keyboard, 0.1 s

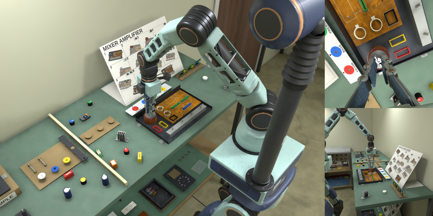R -47 987 1041, 1 100 0, 59 0 -81, 13. Base. Camera 1904, 0 68 73, 100 -1 0

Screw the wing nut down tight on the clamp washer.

> d1 e9 x11
